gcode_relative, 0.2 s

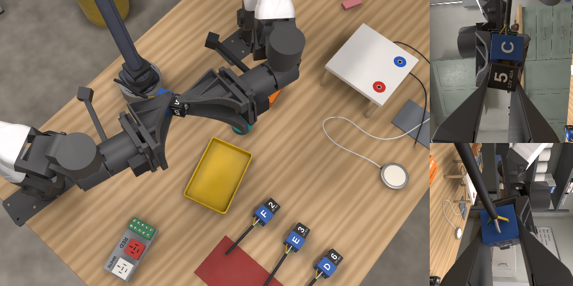R 173 -36 1035, 14 99 -4, -18 7 98, 32. L 197 -14 1040, -12 -99 2, 27 -5 -96, 27. Camera 480 -200 1724, -26 24 -93, 65 76 1

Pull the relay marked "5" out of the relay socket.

T1 G91 G1 X0.0 Y0.0 Z0.0 A0.0 B0.0 C0.0 S21.5
T2 G91 G1 X0.0 Y0.0 Z0.0 A0.2 B0.2 C0.0 S17.1
